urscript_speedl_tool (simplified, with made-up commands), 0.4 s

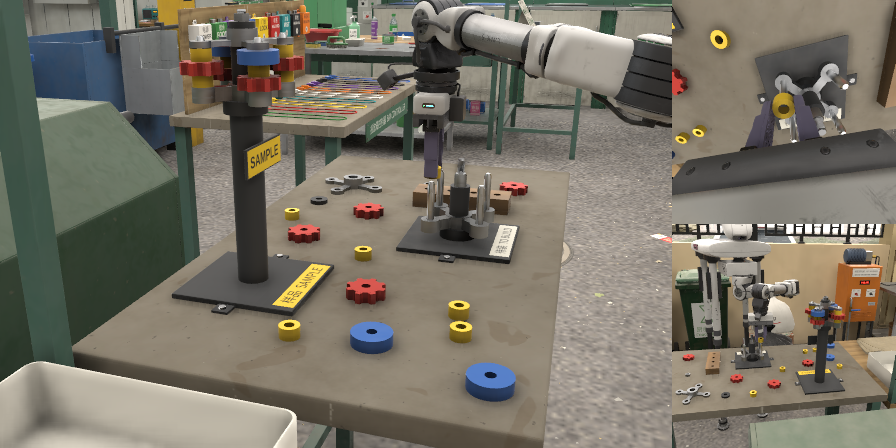R 153 282 1090, 0 100 0, 32 0 95, 25. Base. Camera 1265, 0 33 94, 100 0 0

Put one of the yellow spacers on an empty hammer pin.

speedl(in_tool([0.000, 0.001, 0.046, 0.00, 0.00, 0.00]), a=5)
rq_move(222)
set_base([0.000, 0.000, 0.000])
